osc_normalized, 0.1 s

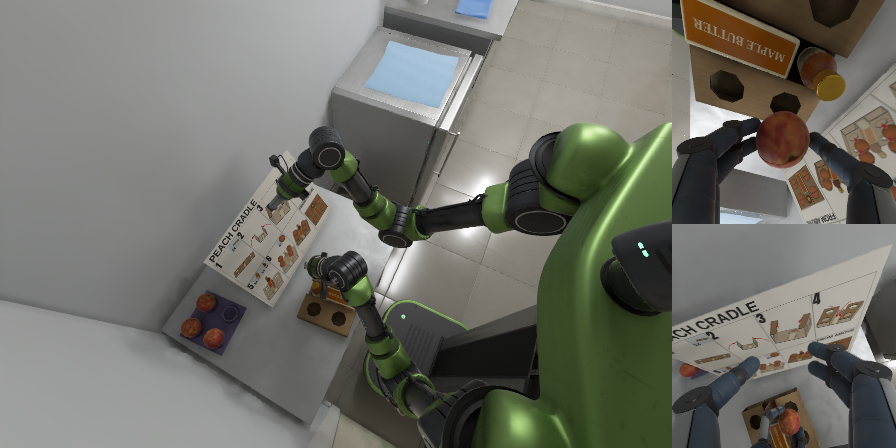R 633 -83 298, 43 2 -90, -21 -97 -12, 51, tips 0 -35 145, 12 34 146, -12 33 146. L 472 -12 103, 12 -29 -95, 93 36 0, 49, tips 0 33 145, 12 -33 146, -12 -33 146. Base. Camera 275 226 1036, 23 -37 -90, -89 -46 -4

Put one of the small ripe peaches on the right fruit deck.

[0.000, 0.000, 0.000, 0.000, 0.000, 0.000, 0.18, 0.000, 0.000, 0.000, 0.000, 0.000, 0.000, 0.000, 0.000, 0.000, 0.000, 0.004, -0.056, 0.000, 0.000, 0.000, 0.46, 0.000, 0.000, 0.000, 0.000, 0.000, 0.000, 0.000, 0.000, 0.000, 0.000, 0.000, 0.000]
